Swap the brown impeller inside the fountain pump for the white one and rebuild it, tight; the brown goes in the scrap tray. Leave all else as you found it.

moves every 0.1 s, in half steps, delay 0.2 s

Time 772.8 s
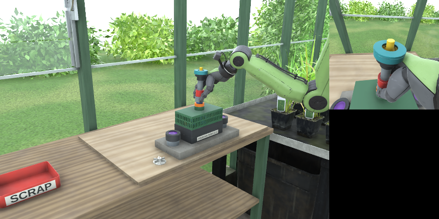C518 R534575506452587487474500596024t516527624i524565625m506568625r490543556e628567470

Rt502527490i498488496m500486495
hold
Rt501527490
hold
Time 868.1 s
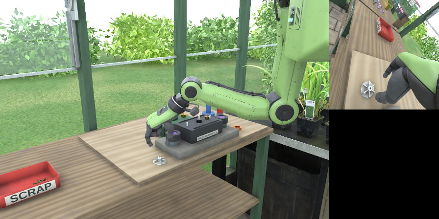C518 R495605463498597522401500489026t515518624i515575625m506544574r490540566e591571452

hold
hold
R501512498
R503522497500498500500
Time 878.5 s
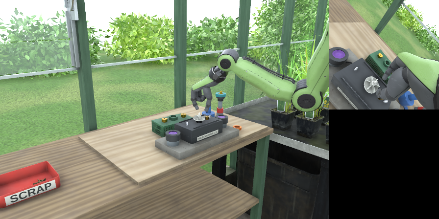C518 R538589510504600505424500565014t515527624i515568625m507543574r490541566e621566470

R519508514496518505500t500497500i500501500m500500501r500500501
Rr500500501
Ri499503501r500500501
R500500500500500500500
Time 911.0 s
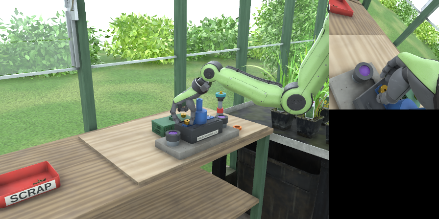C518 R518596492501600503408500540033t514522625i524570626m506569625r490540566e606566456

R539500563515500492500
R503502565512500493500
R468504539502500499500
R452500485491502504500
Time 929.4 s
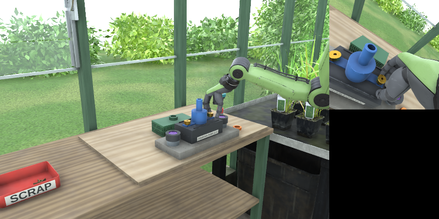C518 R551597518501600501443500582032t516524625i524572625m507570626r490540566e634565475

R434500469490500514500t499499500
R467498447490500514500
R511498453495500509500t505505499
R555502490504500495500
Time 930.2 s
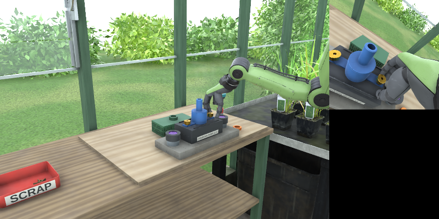C518 R552597518501600500444500583032t515524624i524572625m506570625r490540566e634565475

hold
hold
R502498501
R496500499499500502500
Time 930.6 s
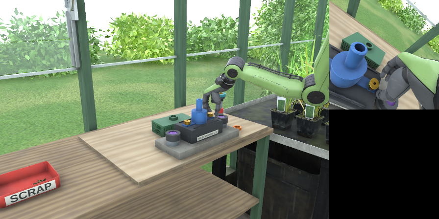C518 R549597522503600502444500583030t515524624i524569625m506569625r490540566e631564477

R466500480495500509500
R441500457489500518500
R466498445489500516500
R507496452495500509500t507506500
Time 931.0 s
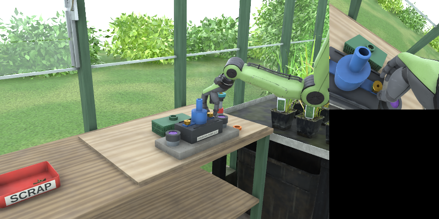C518 R544597518497600497444500583036t509519625i524569625m506569625r490540566e627565474

R551500489504500495500t502502500
R566500531511500484500
R539504552509500484500
R495504548505502491500m500497499
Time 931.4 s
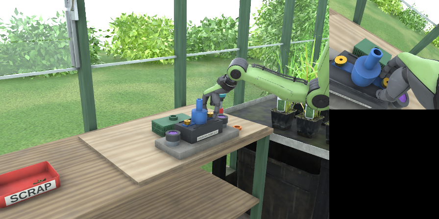C518 R550596515498600499443499582034t515524625i525575626m506572626r490540566e634565474

R447498510496500505500
R432500469490500514500
R467500447489500516500
R511496453t506506499
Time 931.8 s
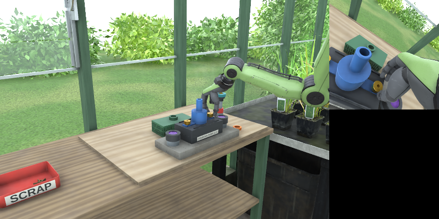C518 R544597518497600497444501583036t510518625i524570625m506569625r490540566e627565474

R555500490504500495500
R568500531511500484500
R537504552509500484500
R493504548t499500500
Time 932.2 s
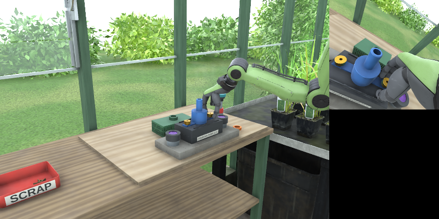C518 R550596515498600499443499582034t516524624i525575626m506572626r490540566e634565474

R449498511496500505500
R434498469490500514500
R467498447489500516500
R509498453t507506500
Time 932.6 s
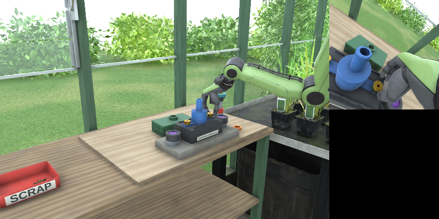C518 R544597518497600497444501583036t509519624i524570625m506570625r490540566e627565474

R553502490504500495500t502502500
R568500531511500484500
R539504552509500484500
R493504548505502491500
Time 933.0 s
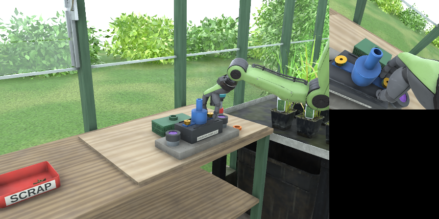C518 R550596515498600499443499582035t515524624i525575626m507572626r490540566e634565474

R449498511496500505500
R434498469490500514500
R465498447489500516500t502501500
R509496453t506506500
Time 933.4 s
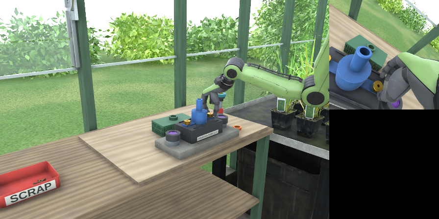C518 R544597518497600497444501583036t510519624i524570625m506570625r490540566e627565474

R554502492504500495500t502502500
R568500533511500484500
R537504552509500484500t499500500
R493504546505502491500
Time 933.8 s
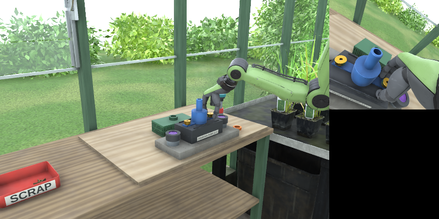C518 R550596515498600499443499582034t516524624i525574626m506572626r490540566e634565474

R449498511496500505500
R434498469490500514500
R467498447489500516500t503501500
R511498453t507506500
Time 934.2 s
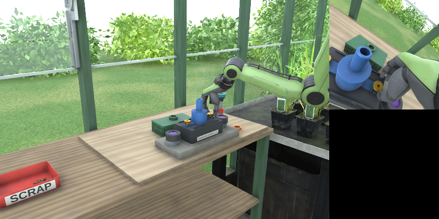C518 R544597518497600497444501583036t509518624i524570625m506570625r490540566e627565474

R555502490504500495500t502502500
R566500531511500484500
R537504552509500484500
R493502548505502491500
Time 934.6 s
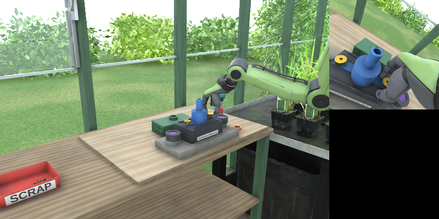C518 R550597515498600499443499582035t515524624i525575626m506572626r490540566e634565473

R449498511496500505500
R434500469490500514500
R467500447489500516500
R511496453
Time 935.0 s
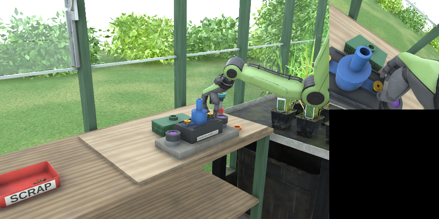C518 R544598518497600497444501583036t510519625i524570625m506570625r490540566e627565474

R555500490504500495500
R566500533511500484500
R537504552509500484500
R500502552505502489500
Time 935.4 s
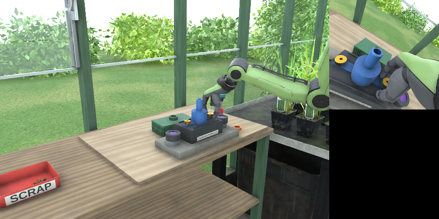C518 R550597515498600499443499582035t515524625i525575626m506573626r490540566e634565474

R483498533
hold
R499500502
hold
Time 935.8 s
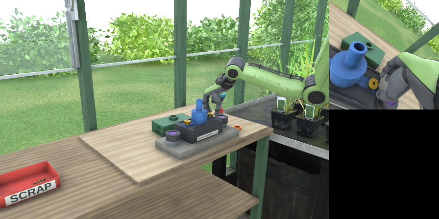C518 R549597522503600501444500583031t515524624i524570625m506570625r490540566e631564477

hold
hold
R465500478495500509500
R440500454489500518500
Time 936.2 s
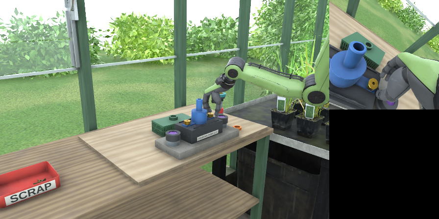C518 R549597523503600502444500583031t515524624i524569625m506570625r490540566e631564477

R464498442489500516500
R507496452495500509500
R551502489504500495500
R568500531511500484500
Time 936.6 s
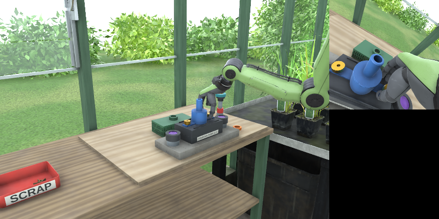C518 R543597512493600495444500583031t515523625i524569625m506570625r490540566e629566471

R539504552509500484500
R498500551505502489500
R481478532503504497500
R487460509501506498500
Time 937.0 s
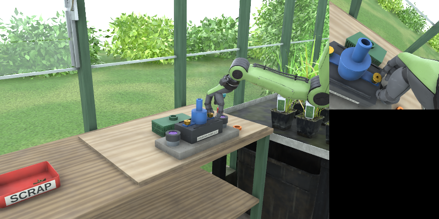C518 R551597521502600501444500583031t515524625i524570625m506570625r490540566e632564476

R489458478496504505500
R484466460495502511500
R488484468495502509500
R494494486
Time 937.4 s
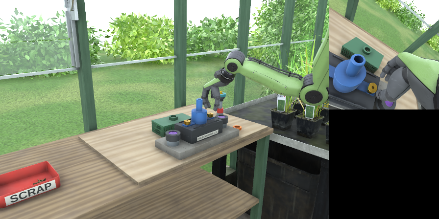C518 R547589518499600499446500584030t515524624i524569625m506570625r490540566e629564477

hold
hold
R475484514501498498500t500496500i500505500m500505500
R449470527501496498500t500493500i500507500m500507500
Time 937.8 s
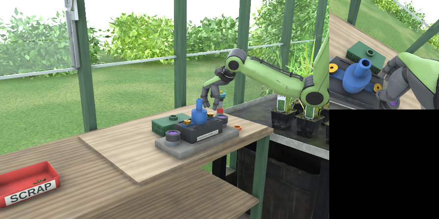C518 R546589516497600498447500585030t515524624i524569625m506570625r490540566e629564476

R423474539501492498500
R412492546501490498500
R411514550502488499500
R416534547502486499500
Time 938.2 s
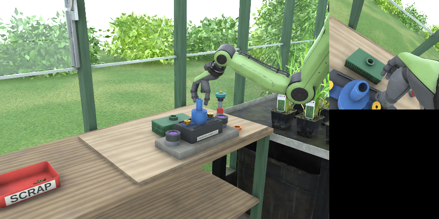C518 R532585524499600498443501582044t515517624i524576625m506576625r490540566e612560479

R423546545502486499500
R429548540502486501500
R439544533502488501500
R453536526502492501500
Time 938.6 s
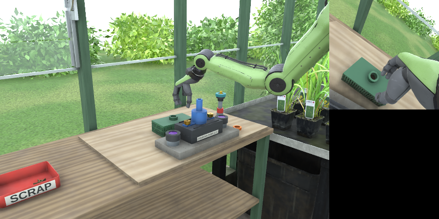C518 R515593533500600499435501576044t515517624i524576625m506576625r490540566e597553481

R475520516
R494506507502498501500
hold
hold
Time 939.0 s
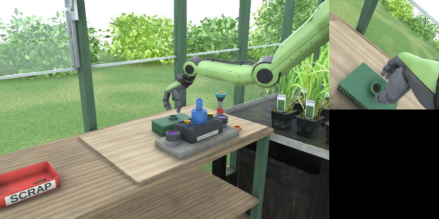C518 R509598537500600500432501573044t515517624i524576625m506576625r490540566e590548482

R500502500
hold
R500510500
R500524500
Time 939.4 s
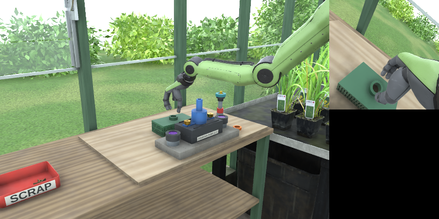C518 R509598537500600500431500573044t515517624i524576625m506576625r490540566e590548482

R501534498500498500500
R499534498
R498528499500498500500t500506500i500496500m500495500
R500516500
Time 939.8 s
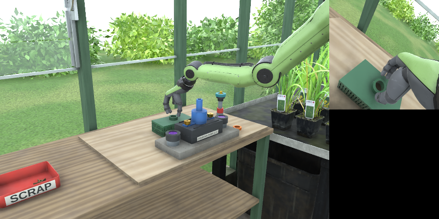C518 R509604537500600500431500572044t515517624i524576625m506576625r490540566e589548482

R500508500t500506500i500496500m500495500
Rt500505500i500496500m500495500
Rt500501500i500501500m500499500
Rt501511497i499496499m500496498r500500499
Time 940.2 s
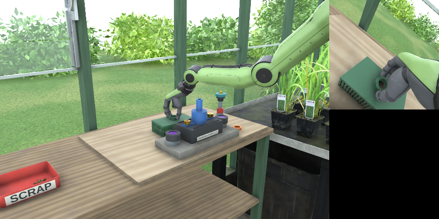C518 R509606537500600500430500572035t515522625i524572625m506571626r490540566e589548482

Rt502522494i499491498m500491497r500500497
Rt502528490i499487497m500487495
Rt502527491r500500497
Ri498486497m499486495r500500497
Rr500500497
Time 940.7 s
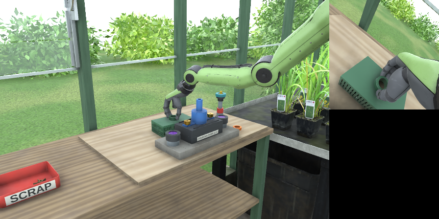C518 R509606537500600500430500572032t516525624i524572625m506571625r490540563e589548482

Rr500500497
hold
Rt501519495i499490498m501490497r500501497
Rt501518495
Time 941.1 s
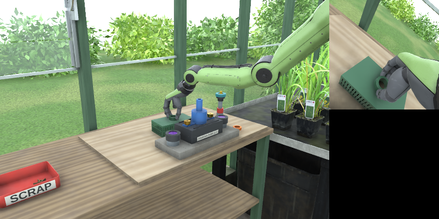C518 R509606537500600500430500572031t516525624i524572625m505571625r490540559e589548482

hold
Rr500501499
hold
R501488498
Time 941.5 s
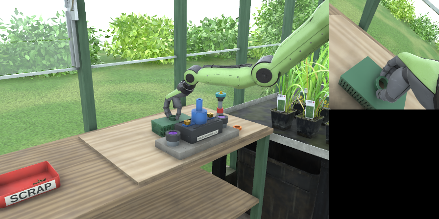C518 R509606537500600500430500572032t516524624i524572625m506571625r490541557e589548482

R501466498500502500500r500501499
R506442493
R513424485500502500500
R520414474500502500500t501522494i498489498m499489497
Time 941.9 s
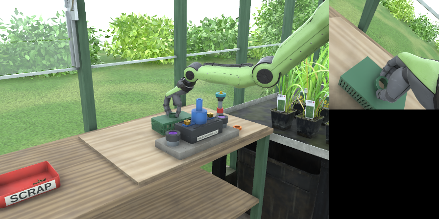C518 R509600536500600500431500572032t516524624i524572625m506571625r490543556e590549482

R524408467500502500500t501524493i498488497m499487496
R527406464501502498500t502527491i498486496m500486495
R527404464
R530406459i498487497
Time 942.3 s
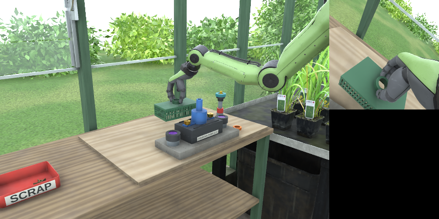C518 R514581530500600501432500574031t515524624i524571625m506571625r490543556e595552481

R536412452
R543424443499496498500
R550440431501492496500
R554464426501490496500
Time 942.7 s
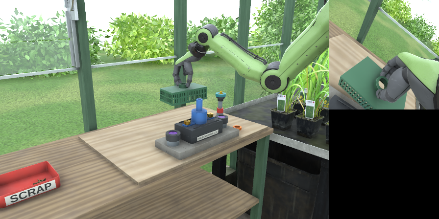C518 R522563521501600501432500573031t515525624i524571625m506571625r490543556e597554481

R554488426499488498500
R541514443499488498500
R521542470
R505560491499496498500
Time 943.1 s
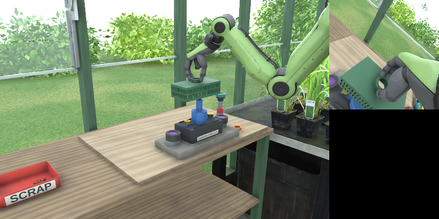C518 R533559507502600502426500568031t515525624i524571625m506571625r490543556e603559475

R499562498499496498500
R499544498
R501520498
hold
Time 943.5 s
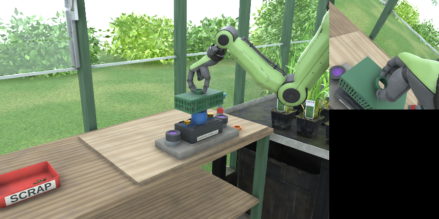C518 R533571505503600501424502565031t515525624i524571625m506571625r490543556e609563471

hold
hold
R500504500503498503500
R502510501503496503500
R504522499
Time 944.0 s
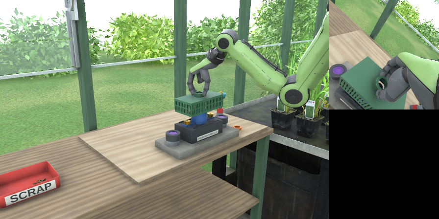C518 R533571505503600501424501565031t515525624i524571625m506571625r490543556e610563471

R502532501
R500540500499500502500
R500542500
R501540498
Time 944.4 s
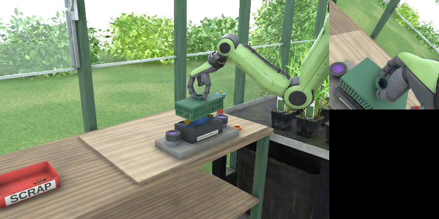C518 R534577506502600503423499564031t515525624i524571625m506571625r490543556e614565469

R501534498499500502500
R501522498
hold
hold
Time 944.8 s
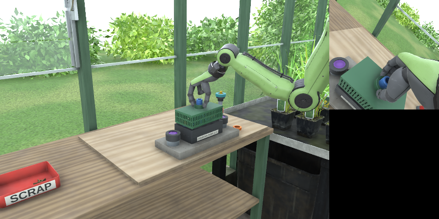C518 R534585506500600502423499564031t515525624i524571625m506571625r490543556e617566468

hold
Rt501514497i499493499m500493498
Rt501500500i500500501m500499500
Rt500498500i500501500m500501500
Rt500498500i500502500m500502500
Rt500497500i500503500m500503500
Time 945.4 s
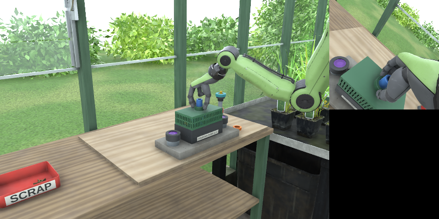C518 R534585506500600502423499564035t515523624i524573626m506573625r490543556e617566468

Rt500497500i500504500m500503500
Ri500501500
Rt500497500m500500499r500498504
Rr500497506
